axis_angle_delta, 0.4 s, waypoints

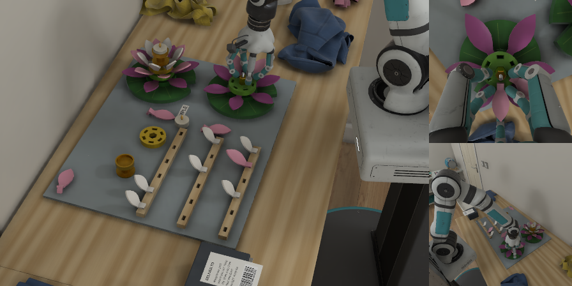R 407 -217 77, 8 7 -99, -11 -99 -8, 76, tips 0 -37 146, 35 -11 146, 11 15 146, -49 68 147, -17 -6 146. Base. Camera 488 1230 1246, 0 -71 -71, -100 -3 3

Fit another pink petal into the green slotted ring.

position: 2.0 0.6 6.6; rotation: -0.18 0.01 0.98 2.8; gripper: 7.6; thumb: 0.0 0.0 0.0; index: 0.0 0.0 0.0; middle: 0.0 0.0 0.0; ring: 0.0 -0.1 0.0; little: 0.0 0.0 0.0
base: 0.0 0.0 0.0
